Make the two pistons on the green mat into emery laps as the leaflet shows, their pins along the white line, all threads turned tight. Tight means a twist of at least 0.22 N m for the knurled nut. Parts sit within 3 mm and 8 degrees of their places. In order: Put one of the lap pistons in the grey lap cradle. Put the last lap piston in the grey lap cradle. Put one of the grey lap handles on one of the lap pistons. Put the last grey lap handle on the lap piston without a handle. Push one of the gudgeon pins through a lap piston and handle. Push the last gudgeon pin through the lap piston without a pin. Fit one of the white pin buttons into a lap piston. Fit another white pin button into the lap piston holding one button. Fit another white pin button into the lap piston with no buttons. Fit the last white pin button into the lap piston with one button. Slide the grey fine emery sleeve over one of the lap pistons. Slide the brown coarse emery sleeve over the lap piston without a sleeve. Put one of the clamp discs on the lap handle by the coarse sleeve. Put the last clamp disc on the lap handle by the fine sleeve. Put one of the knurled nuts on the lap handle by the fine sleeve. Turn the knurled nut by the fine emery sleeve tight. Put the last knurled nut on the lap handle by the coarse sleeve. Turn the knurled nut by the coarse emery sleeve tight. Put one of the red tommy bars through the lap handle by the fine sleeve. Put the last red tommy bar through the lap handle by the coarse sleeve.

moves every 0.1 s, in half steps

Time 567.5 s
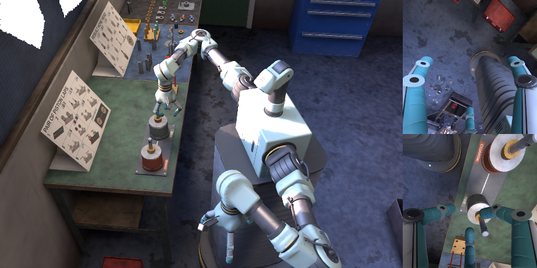C548 R467800558499600498403499526044t500464638i524514633m476514633e507741617 L526753379500600500413500549142t500582647i571459647m429459647e579724344

R522582603519400508500t500509494
R505580585525382509500t500507498i498499500
R495572573533374507500t500496504i497498499m503498499
R494566570540372502500t500500501i491495495m510495495
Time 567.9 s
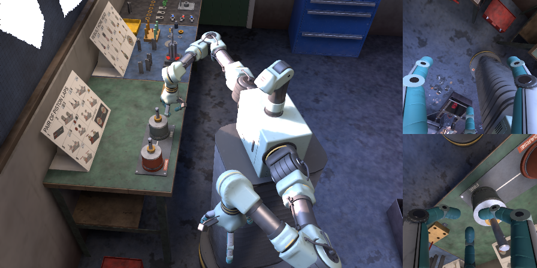C548 R468814574492599508406495466036t500472634i522512632m478512632e518748623 L526753379500600500413500549142t500582647i571459647m429459647e579724344

R498558577550376496500t500500498i500500501m500500501
R505552585557380489500t500505498i503502502m498502502
R513544597565384481500t500503499
R519538604571390472500
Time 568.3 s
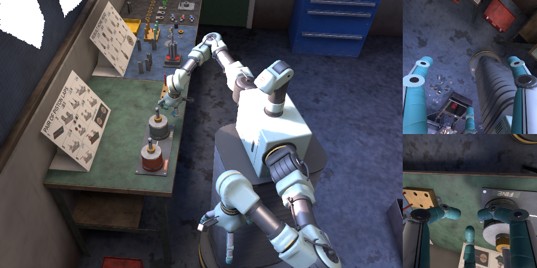C548 R468823588484594529450518415033t500474633i521512633m479512633e520750624 L525753379500600500413500549142t500582647i571459647m429459647e579724344

R524530609577396463500
R528524612580402457500m499500500
R528516610582408450500
R531510608584414442500
